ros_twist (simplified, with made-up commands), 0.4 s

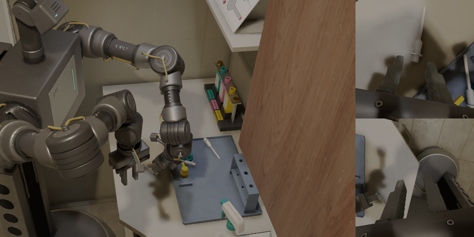R 401 -204 275, 0 0 -100, -68 -73 0, 28. L 445 45 69, -39 23 -89, 52 85 0, 35. Base. Camera 639 -1066 1327, -9 74 -67, 98 18 6

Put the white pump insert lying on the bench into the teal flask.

right_twist: {linear: {x: -0.001, y: -0.001, z: 0.000}, angular: {x: 0.00, y: 0.00, z: 0.00}}
right_gripper: {position: 0.028}
left_twist: {linear: {x: -0.001, y: 0.001, z: 0.001}, angular: {x: 0.00, y: 0.00, z: 0.00}}
left_gripper: {position: 0.035}
cmd_vel: {linear: {x: 0.000, y: 0.000}, angular: {z: 0.049}}
